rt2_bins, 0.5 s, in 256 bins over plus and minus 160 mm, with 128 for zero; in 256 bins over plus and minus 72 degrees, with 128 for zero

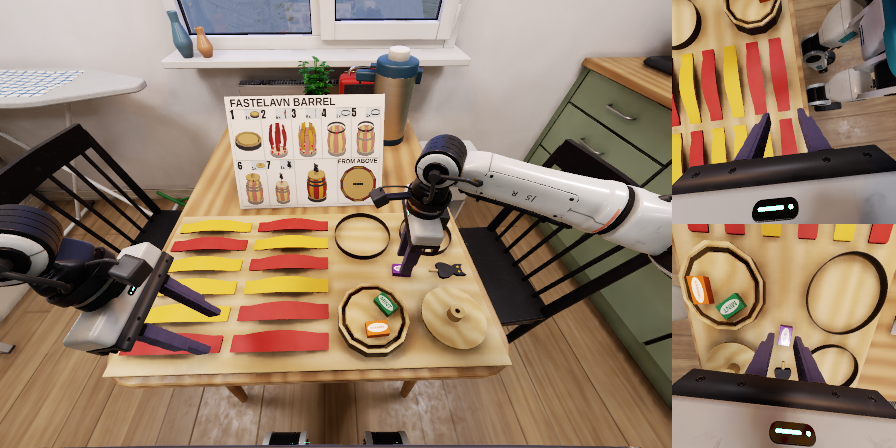R 457 -154 64, -1 0 -100, 100 -7 -1, 36. L 296 219 103, 1 -34 -94, -100 -2 0, 50. Base. Head 0 49. Camera 148 0 539, 66 0 -75, 0 -100 0

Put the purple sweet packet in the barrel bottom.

0 130 127 123 128 127 130 183 128 128 128 128 128 128 155 128 128 128 128 128
